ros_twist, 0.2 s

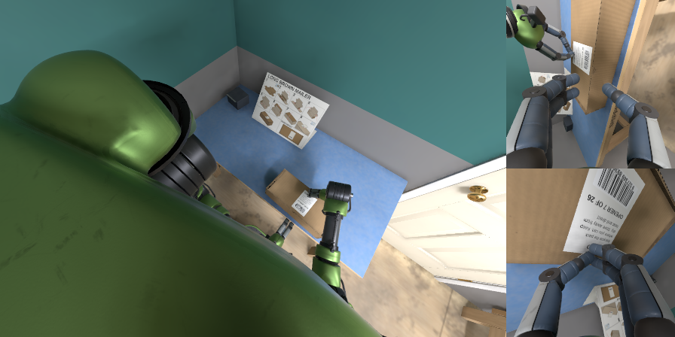R 459 -28 961, 3 47 -88, -45 79 41, 0, tips 0 -3 143, 12 6 146, -12 7 146. L 240 -10 1007, 85 -1 -53, -53 1 -85, 33, tips 0 26 146, 12 -24 147, -12 -24 147. Base. Camera 79 39 1778, 33 28 -90, 64 -77 0

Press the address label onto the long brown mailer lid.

right_twist: {linear: {x: -0.014, y: -0.034, z: 0.111}, angular: {x: 0.00, y: 0.00, z: 0.00}}
right_gripper: {position: 0.020}
right_thumb: {thumb_x: 0.000, thumb_y: -0.075, thumb_z: 0.002}
right_index: {index_x: 0.000, index_y: 0.060, index_z: 0.001}
right_middle: {middle_x: 0.000, middle_y: 0.055, middle_z: 0.001}
left_twist: {linear: {x: -0.003, y: 0.060, z: 0.024}, angular: {x: 0.00, y: 0.00, z: 0.00}}
left_gripper: {position: 0.044}
left_thumb: {thumb_x: 0.000, thumb_y: 0.000, thumb_z: 0.000}
left_index: {index_x: 0.000, index_y: 0.000, index_z: 0.000}
left_middle: {middle_x: 0.000, middle_y: 0.000, middle_z: 0.000}
cmd_vel: {linear: {x: 0.000, y: 0.000}, angular: {z: 0.00}}
